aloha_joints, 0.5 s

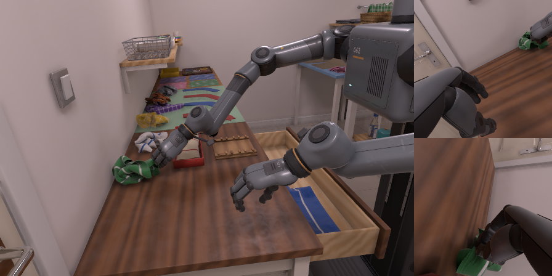R joints 78 32 -110 59 13 -15 46, 793 -78 857, 62 -33 -71, 47 88 0, 0, tips 16 40 123, 24 49 124, 6 47 124, -13 48 121. L joints 16 93 -47 130 15 -31 94, 529 254 921, 21 -24 -95, -98 -3 -21, 40, tips 17 -18 124, 26 -75 125, 6 -75 124, -15 -75 121. Torso joints 647. Base. Camera 632 783 1325, -1 -91 -41, -100 5 -8
[0.279, 1.618, -0.819, 2.267, 0.255, -0.548, 1.633, 0.42, 0.017, -0.018, 0.124, 0.026, -0.075, 0.125, 0.006, -0.075, 0.124, -0.015, -0.075, 0.121, 1.368, 0.561, -1.922, 1.024, 0.229, -0.268, 0.806, 0.00, 0.016, 0.040, 0.123, 0.024, 0.049, 0.124, 0.006, 0.047, 0.124, -0.013, 0.048, 0.121, 0.647, 0.000, 0.000, 0.000]

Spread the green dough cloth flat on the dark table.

[0.278, 1.617, -0.819, 2.266, 0.253, -0.548, 1.634, 0.42, 0.017, -0.018, 0.124, 0.027, -0.075, 0.125, 0.006, -0.075, 0.124, -0.016, -0.075, 0.121, 1.394, 0.563, -1.964, 1.031, 0.207, -0.260, 0.868, 0.00, 0.018, 0.054, 0.118, 0.023, 0.041, 0.122, 0.006, 0.043, 0.122, -0.013, 0.048, 0.121, 0.648, 0.000, 0.000, 0.000]
